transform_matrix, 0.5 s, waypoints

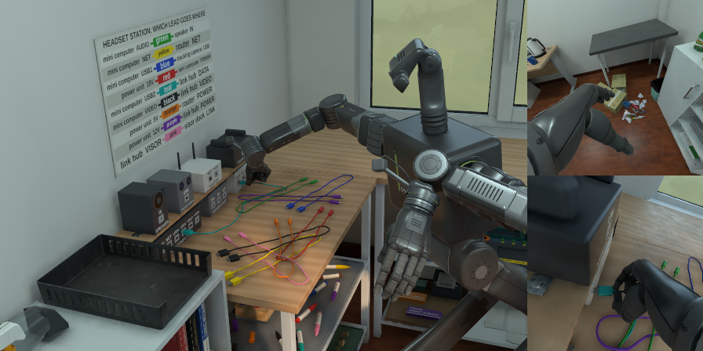R 307 -731 30, 27 -26 -93, -77 -64 -5, 0, tips 11 42 107, 19 54 109, 7 45 63, -10 43 56, -21 41 51. L 395 338 271, 35 -21 -91, -52 -85 0, 96, tips 15 12 123, 21 -106 124, 4 -106 125, -13 -107 122, -28 -104 102. Base. Camera 935 1231 907, -31 -87 -38, -93 35 -6
right matrix: 0.578 -0.770 0.272 0.307 -0.726 -0.637 -0.259 -0.731 0.373 -0.048 -0.927 0.030; gripper: 0.000; thumb: 0.011 0.042 0.107; index: 0.019 0.054 0.109; middle: 0.007 0.045 0.063; ring: -0.010 0.043 0.056; little: -0.021 0.041 0.051
left matrix: 0.779 -0.522 0.348 0.395 -0.477 -0.853 -0.214 0.338 0.408 0.001 -0.913 0.271; gripper: 0.096; thumb: 0.015 0.012 0.123; index: 0.021 -0.106 0.124; middle: 0.004 -0.106 0.125; ring: -0.013 -0.107 0.122; little: -0.028 -0.104 0.102
base: 0.000 0.000 0.000

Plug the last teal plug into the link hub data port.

right matrix: 0.577 -0.769 0.274 0.303 -0.726 -0.637 -0.258 -0.728 0.373 -0.050 -0.926 0.029; thumb: 0.023 0.068 0.084; index: 0.026 0.025 0.083; middle: 0.007 0.046 0.062; ring: -0.010 0.043 0.057; little: -0.021 0.042 0.051
left matrix: 0.779 -0.523 0.348 0.396 -0.477 -0.853 -0.214 0.338 0.408 0.001 -0.913 0.271
base: 0.000 0.000 0.001
